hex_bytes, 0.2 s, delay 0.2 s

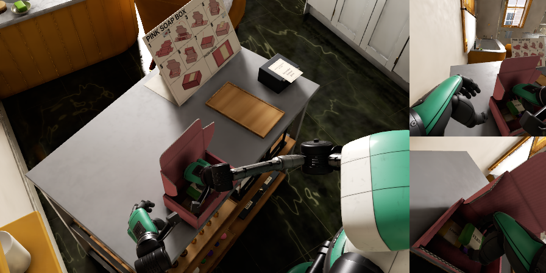R -29 1090 610, 13 98 17, -80 0 60, 45, tips 16 16 124, 21 76 126, 4 76 126, -13 71 121, -28 88 110. L -132 975 461, 32 76 56, 80 10 -59, 47, tips 15 -16 125, 21 -78 125, 4 -78 126, -12 -78 122, -27 -80 109. Base. Camera 1904, -1 81 59, 100 1 0

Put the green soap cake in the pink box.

81580284D800800800B00800800800800800800800800800800800800800800800800800800800800800840800800800800800800800800800800800800800800800800800800
